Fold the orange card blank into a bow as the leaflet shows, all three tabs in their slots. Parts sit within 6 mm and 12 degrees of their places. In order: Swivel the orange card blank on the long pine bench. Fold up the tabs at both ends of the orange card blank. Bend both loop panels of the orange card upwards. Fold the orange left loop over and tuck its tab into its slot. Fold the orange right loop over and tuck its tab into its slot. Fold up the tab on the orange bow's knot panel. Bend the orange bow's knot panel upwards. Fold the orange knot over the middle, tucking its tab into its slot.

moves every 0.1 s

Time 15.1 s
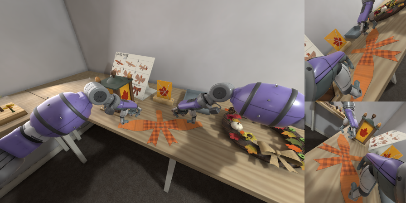C534 R538590343496600501417496556028t516517607i516576607m506544574r491540566e606539273 L474591343503600501426503432025t516481608i516426607m506456573r490460566e405561274

R522503501501483500500e502502498 L486502501501520499500t500502498i499496500m500500501r500500501
R523502502501483501500 L486503501501521499500t500502499
R523503501500484501500 L486503500501521500500t500503500
R522503501500483501500 L487503500500520500500
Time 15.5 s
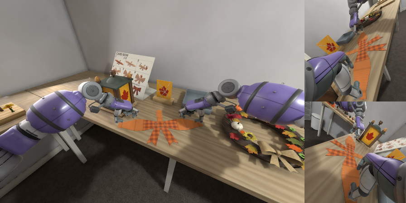C534 R548591344495600501406495533029t516517607i516577607m506544575r491540566e606540272 L468591343505600501409505459029t516483607i516423607m506456574r490460566e405560274

R522503501501483500500 L486504500500520499500
R522503501501483500500 L487504500500520499500
R520504501500484501500 L488504500501519499500
R518504501500486501500 L490504501501518500500
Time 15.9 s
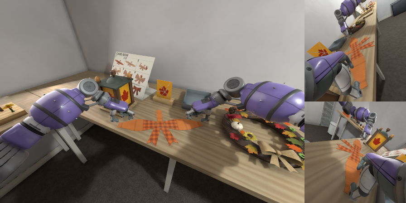C534 R557592344493600500401493510029t516517607i516577607m506544575r491540566e604542274 L463593343507600500401507486029t516483607i516423607m506456574r490460566e407560276

R515505500500489500500 L491504500501515500500
R511504500500491500500 L493503500500511500500
R506503500 L496502500500506500500
hold
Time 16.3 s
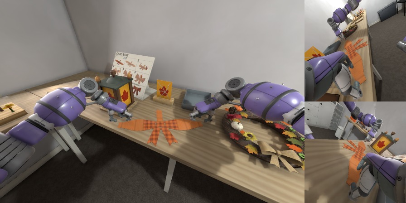C534 R560594344492600500400492499029t516517607i516577607m506544575r491540566e602543277 L461594343507600500400507499029t516483607i516423607m506456574r490460566e410559279

hold
hold
hold
R500507502500499499500 L500507499500499501500e497499498
R500514503500498498500 L500514498500498502500
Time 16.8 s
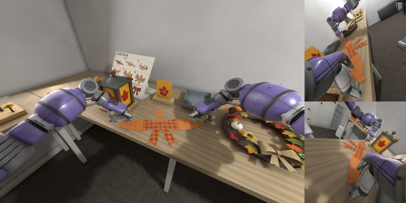C534 R560596345494600500400494499029t516517607i516577607m506544575r491540566e601544277 L461596343506600500400506498029t516483607i516423607m506456574r490460566e409559279

R499516502 L500515498500499502500
R499513501501500498500 L500513499
R500510500 L501509500500500501500
R500507500500500499500 L500507500
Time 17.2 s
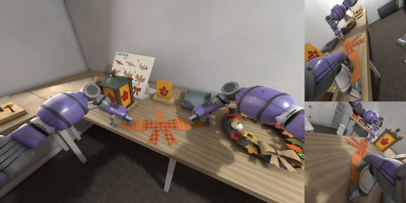C534 R560600345496600501400496498028t516517607i516577607m506544575r491540566e600546278 L460600343504600500400504498029t516483607i516423607m506456574r490460566e409561278

L501505500500500501500
Rt500499500
hold
L500505500i500500501
hold
R500503500500500501500 L501503500499500499500
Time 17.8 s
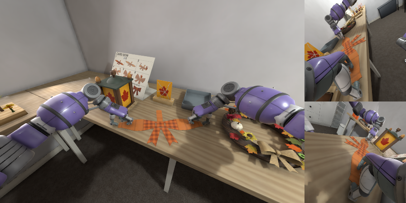C534 R560600345496600500400496498029t516517607i516577607m506544575r491540566e599546278 L461600343503600501400503498029t516483607i516423607m506456574r490460566e409561278

R499502500500500502500i500501501 L502502500499500498500
R497502500e500499501 L504502500500500498500i500500501
R495502500e499498501 L505502500
R493502500e499499501 L506502500
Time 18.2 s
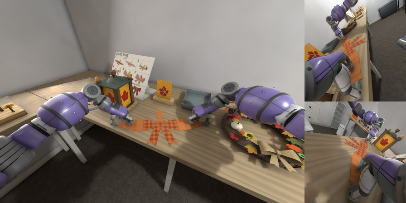C534 R559600345495600501400495498029t516516607i516577608m506544575r491540566e600545278 L462600343505600501400505497029t516483607i516423608m506456574r490460566e409561278

R493502500 L506502500
R495503500499500497500t499500500 L505502500499500503500
R496503500500500494500 L504503500499500506500
R496502500500499491500 L504502500499500509500
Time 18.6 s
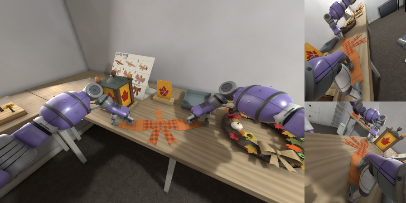C534 R558600345499600501400499498031t516514608i516577607m506544575r491540566e599544279 L462600343501600500400501497030t516485608i516423607m506456574r490460566e410560279

R497500500500499489500t499503499 L504500500500501511500i500499500
R496500500500500488500i500500501 L504500500500501512500
R495500499500500489500t499504498 L505500500500500512500t500497498
R494500499500500491500 L506499499499500510500i500498502
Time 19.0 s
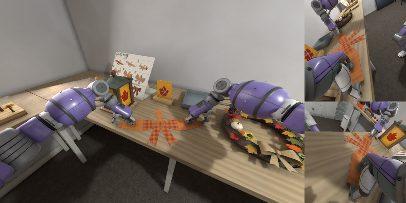C534 R558599345514599501401514498031t516515608i516576607m506544575r491540566e598541280 L463599343486599500401486497030t516485608i516424606m506456574r490460566e413557282

R494500500500500493500t499504498 L507500500499500507500t500496498i499498502
R492501500i499502501 L508501500500500504500i499497502
R491502500499499498500t499504497 L509502500
R490504500499499501500 L510504499500501499500t499496498
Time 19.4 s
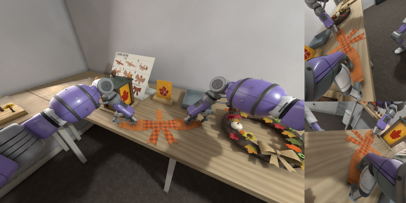C534 R557598345521598501402521499030t516516607i516577608m506544575r491540566e597540281 L464598343479598500402479497031t517485607i516422608m506456574r490460566e414556284

R490505500499499503500t499504498 L510505500499501497500t499497499
R491507500499500505500i500499500 L507507500499500496500t500496500i501504499m500500499r500500498
R494508500499500505500t500501499 L505505501500500495500t500501501i500501500m500500501r500500499
R497507500500500504500t500498500 L505504501500500496500t500502500i500499500
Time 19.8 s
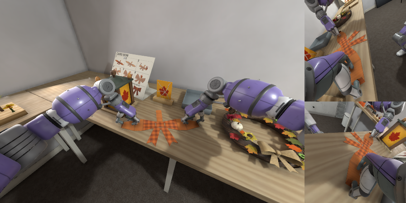C534 R554599345516599501401516498025t515521605i516577608m506544575r491540566e597541281 L467599343484599500401484498026t516481606i516425607m506456574r490459565e415557283

R498504500t500497501 L504503500t500503500m500500501r500500501
R500501500500500499500 L501500500500500502500t500502500i499496501
R503498500499500496500t501497501i500502501 L497497500500500504500
R508497500t501497501 L493496500i499496501
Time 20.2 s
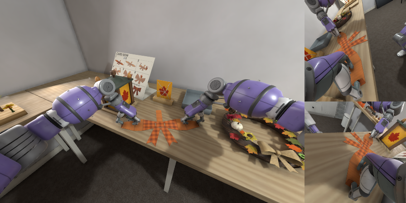C534 R553599345517599501401517498027t515518606i516577608m506544575r491540566e597541281 L467599343483599500401483498029t516484607i516423607m506456575r490460566e415557283

R511497500500500500500 L489497500500500500500
R512499500500500505500t500499500e506499495 L488499500500500495500i500501500
R512501500500500508500 L488502500500500492500t500499500
R509502500500500509500 L491503500500500491500
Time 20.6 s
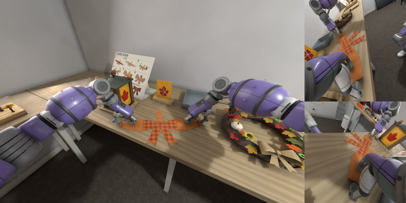C534 R557598345513599500401514498030t516516607i516577608m506544575r491540566e598541280 L464598343486599500401486498030t516484607i516422608m506456575r490459566e412558281

R506504500500500509500 L494503500500500491500
R503502500500500506500 L497502500
hold
hold
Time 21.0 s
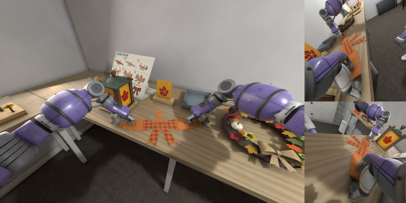C534 R559599345503600500400503498029t516516607i516577608m506544575r491540566e599543279 L462599343496600500400496498029t516483607i516423608m506456575r490459566e411559279

hold
hold
R496502500500500506500 L503502500500500494500
R492504500500500511500 L506504500500500489500
R491504500500500512500 L508504500500500488500
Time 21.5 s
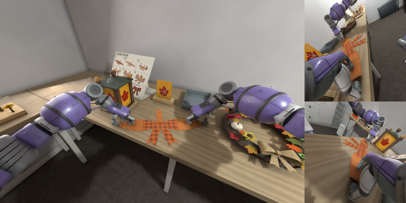C534 R557600345494600500400494498029t516516607i516577608m506544575r491540566e599545278 L464600343505600500400505498029t516483607i516423608m506456575r490459566e411561278

R491501500500500509500 L509501500500500491500
R492501500 L509501500500500495500
R492501500 L508501500
R494500500 L505500500
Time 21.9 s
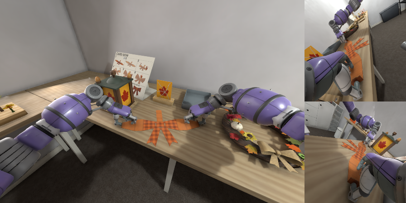C534 R554599345488599500401488498031t516515607i516577608m506544575r491540566e599547278 L467599343511599500401511497030t516484607i516423608m506456575r490459566e411563278

R496497500t500501500 L503497500
R497493500 L503493500e498495501
R496489499t500503499 L504488500
R495486499 L505485499
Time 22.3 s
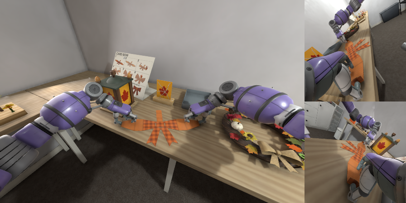C534 R553596345488599500401488498031t517515608i516577608m506544575r491540566e599546278 L467596343511599500401511497031t516485608i516423608m506456575r490459566e411561279

R494483500 L507484499t499497498
R491482500t499504498e500490502 L509482500
R488482500e499490503 L511481500t499496498
R485482500e498491503 L515482500
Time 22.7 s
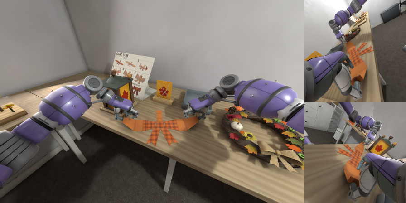C534 R551589345488599500401488498029t517517607i516577608m506544575r491540566e600542279 L470589343511599500401511497029t516483607i516423608m506456575r490459566e411559280

R482484500e497494503 L518485500
R480488500e496495504 L520488500t499498499
R479491500 L521491500
R479494500t499501499 L521494501
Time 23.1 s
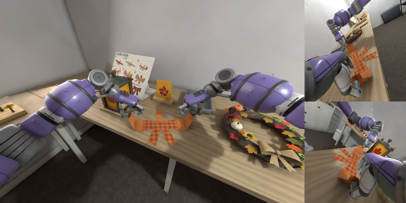C534 R543583345488599500401488498027t516519606i516577608m506544575r491540566e598540280 L478583343512599500401512498027t516481606i516423608m506456575r490459566e414557283

R482497500 L518497501t500501500
R498499500t499499500 L502499500
R515499501t499498500 L484500500t500502500
R527499501t499498501 L472499500t500502500
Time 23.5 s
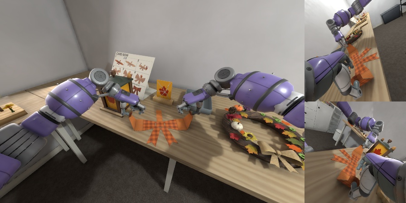C534 R544582345488599500401488498027t515518606i516577608m506544575r491540566e598540280 L476582343512599500401512498028t516482606i516423608m506456575r490459566e415556283

R529498500t499498501 L471498499
R525494500500500497500t500498501 L475494499500500503500
R521490500500500495500t501499500e504488498 L480490500500500505500
R512491500500500496500 L488491500500500505500t500501500
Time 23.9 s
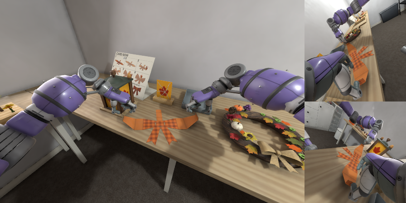C534 R553580345491600500400491498029t515516607i516577608m506544575r491540566e600538278 L467580343508600501400508498028t516483606i516423608m506456575r490459566e411554281

L496497500
hold
hold
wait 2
Lt501502504i499497505
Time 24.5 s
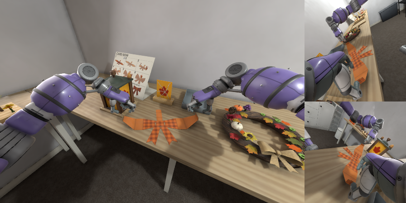C534 R554579345493600500400493498029t516517607i516577608m506544575r491540566e601537278 L466579343506600500400506498029t516483607i516422608m506456575r490459566e411553282

L500500500t504509512i499488514
Lt500518517i499478516
Lt497524512i500477509
Lt499519505i501486502
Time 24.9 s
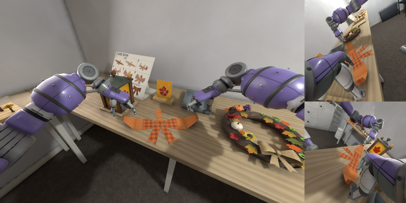C534 R554579345493600500400493498029t516517607i516577608m506544575r491540566e601537278 L466579343506600500400506498063t515505624i515398624m506456575r490459566e411553282

Lt500511500i501494500
Lt500505499
hold
hold
Rt501498504i499503505
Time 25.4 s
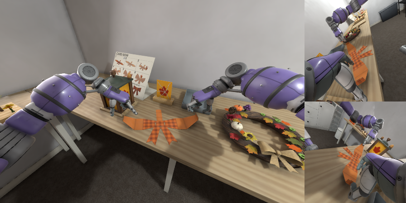C534 R554579345493600500400493498029t516517607i516577608m506544575r491540566e601537278 L466579343506600500400506498071t516512623i515396624m506456575r490459566e411553282

Rt503491512i498512513
Rt500482516i499522515
Rt498476512i500523510
Rt499481505
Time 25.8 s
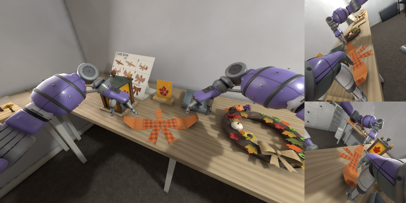C534 R554579345493600500400493498058t517499623i514600624m506544575r491540566e601537278 L466579343506600500400506498071t515512623i515396624m506456575r490459566e411553282

Rt500489500i501506500
Rt499495499
hold
hold
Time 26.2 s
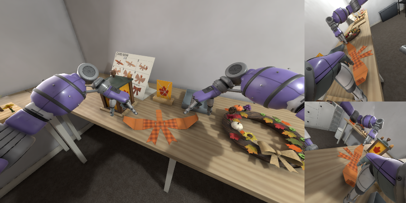C534 R554579345493600500400493498073t515488623i515606624m506544575r491540566e601537278 L466579343506600500400506498071t515512623i515396624m506456575r490459566e411553282

hold
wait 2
R491497500499507500500t500510502i500496502 L496498497498492499500t500491501i500504501
R482494500498515500500t500516502i499490502 L491497495496483498500t500485501i500510501e482500487
R474493498497522501500t500516501i499489501 L485495493494476498500t500484501i500512501
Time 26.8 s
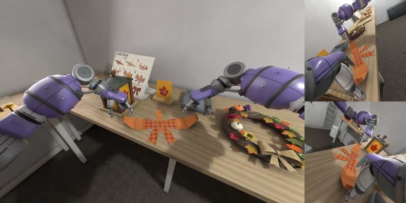C534 R550578345493600499401493511058t515499625i515599625m506544575r491540566e602536277 L464579341508600498402507483056t516501624i515404626m506456575r490459566e407554279

R471496498496525501500t500512500i500488500 L483495492493473498500t500487500
R468500498496527501500t500510500i500489500 L483496492493471498500t499487500i499509499
R468502499497527501500t500507500i500488500 L483497493493471498500t499493500i499510499
R466505499497527502500t500508500i500496501m500500499 L483498494493471498500t500494500i500510499
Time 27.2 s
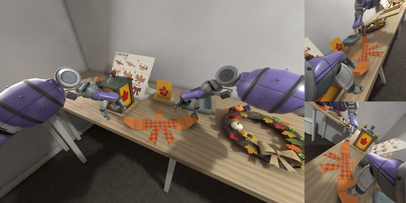C534 R537578344491600497412493547038t515511625i515584625m506544575r491540566e604535275 L457577338513599492417506445037t515488624i515417625m506456575r490459566e397554270

R467505500496527502500t501520497i501485499m500500497r499500498e498491502 L484500494493472498500t501493500i501504500m500500499
R467507501496527502500t500503500i500497500m500500499r499500500e494489506 L486505495493471498500t501479497i501515499m500500497r500500498
R467509501496527502500t500498500i500497499m500500501e489490511 L488509496493471498500t500501500i500502500m500500499r500501500
R469513501496527502500r500500501 L495515497493471498500t500505500i500499500m500500501e490500487
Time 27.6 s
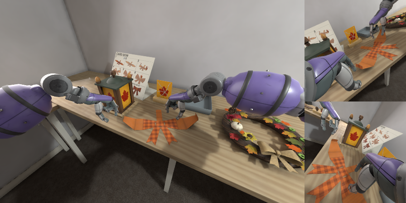C534 R523581344488599495436495577030t515517624i515579625m506544574r490540566e602531278 L452579336519597489446501416023t515479624i515426625m506456573r490460565e391552262

R473516502496527502500i500501500m500500501 L502519498493472498500r500500501
R479518503497525502500 L508520500494473498500m500500501
R484521502497524501500 L511520501494475498500
R489517501498520501500 L511516502495479498500
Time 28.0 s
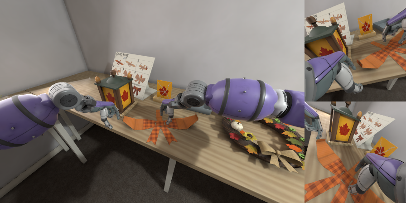C534 R515589345484599496466499594032t515514624i515579625m506544574r490540566e595532283 L455587336526596489480494402032t515486624i515421625m506456574r490460566e390555260

R492513501498515501500 L508512501496484498500
R496508500499509501500 L505506500498491499500
L502502500
hold
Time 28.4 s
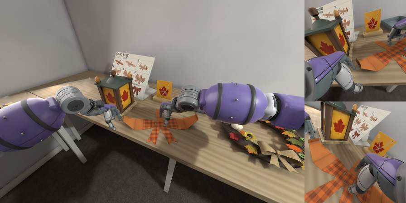C534 R513591345483598496476499597032t515514624i515579625m506544574r490540566e593535285 L457589336529595489491492401032t515486624i515421625m506456574r490460566e392557262

hold
hold
R500506500 L502501499500500497500
R500511499 L505502499500499494500
R500512499 L508503499499500492500
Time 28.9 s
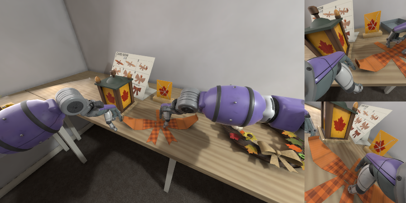C534 R513594344483598496476499597032t515514624i515579625m506544574r490540566e593536285 L459590336534594489491492401032t515486624i515421625m506456574r490460566e391557261

R500509499 L509503500499500491500
L511504500499500489500
R500504499 L512504501499500487500
L514504501499500486500
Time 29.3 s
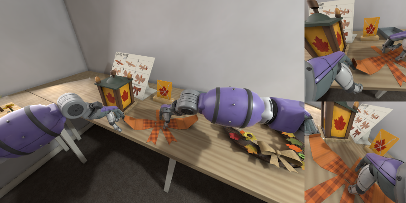C534 R513595344483598497476499597032t515515624i515579625m506544574r490540566e593537285 L463591336546588488490492401032t515486624i515421625m506456574r490460566e392560260

L515502501500500487500
L516496500500500492500
L518489501
Rt500499501 L520482501500502502500e508494516
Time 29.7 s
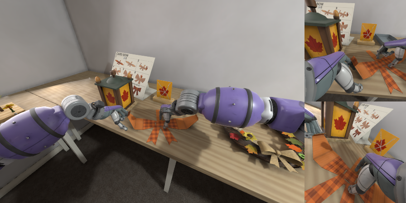C534 R513595344483598496476500597032t515515624i515579625m506544574r490540566e593537285 L471588336556582488489493401032t515486624i515421625m506456574r490460566e393563260

L519481501500504505500
L521480501501507508500
L525482502501508510500
L529486502502509511500
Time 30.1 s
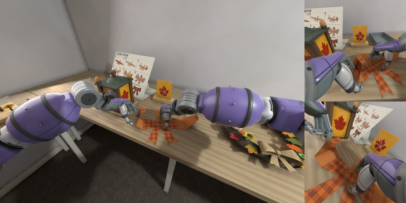C534 R513595344483598496476500597032t515515625i515579625m506544574r490540566e593537285 L480581337545588484480492402032t515486624i515421625m506456574r490460566e399559270

Rt501499500 L531491502502509510500i500500501
L531498501502509510500
L529503502503508510500
L526508502503507509500
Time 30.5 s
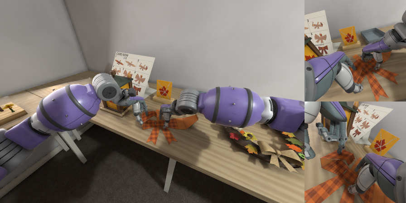C534 R513595344483598496476500597032t515515625i515579625m506544574r490540566e592537285 L491580337529594483469492405032t515486624i515421626m506456574r490460566e410557280

L522510501502506507500i499500500
L512510500502503506500
L503509500502501505500i500500499
L496507500502500504500
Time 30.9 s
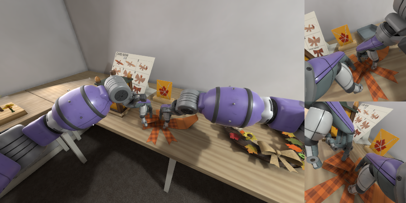C534 R513595344483598496476500597032t515515624i515579625m506544574r490540566e592537285 L495584337521596484466492406032t515486624i515421625m506456574r490460566e415557283

Rt500498500 L495505500501500504500
L496503500
L499502500
hold
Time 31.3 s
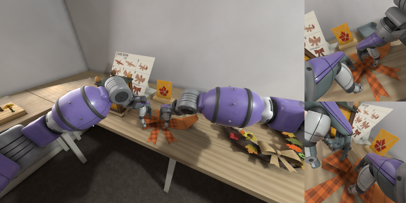C534 R513595344483598496476500597032t515514624i515579625m506544574r490540566e593537285 L494585337518597485467492406033t515486624i515421625m506456574r490460566e415557283

hold
hold
L498501500
L497502500
L497503500
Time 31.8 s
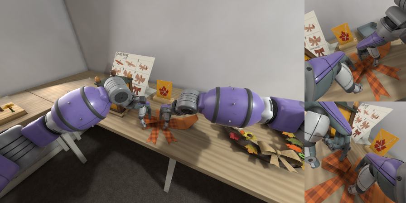C534 R513595344483598496476500597032t515514624i515579625m506544574r490540566e593537285 L493585337518597485467492406033t515486624i515420625m506456574r490460566e415557283

L497503500i500500501
hold
hold
Rt501498500 L500501501
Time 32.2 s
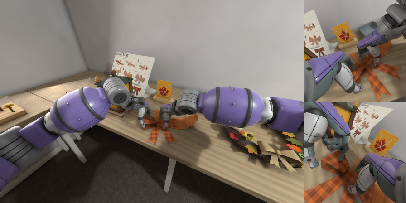C534 R513595344483598496476500597032t515514624i515579625m506544574r490540566e593537285 L493586337518597485467492406033t515486624i515420626m506456574r490460566e414558282

hold
hold
Li500500499
hold
